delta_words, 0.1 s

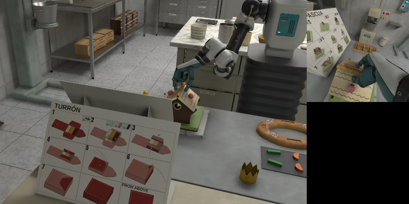R 147 556 1218, -14 91 -40, -95 0 33, 16, tips 15 25 124, 15 69 126, 6 43 68, -10 41 61, -22 39 55. Base. Camera 730, 2 46 89, 100 -5 0

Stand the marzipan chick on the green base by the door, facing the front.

R close 1t500501500i500500500m500500502r500500502l500500501 B500500500
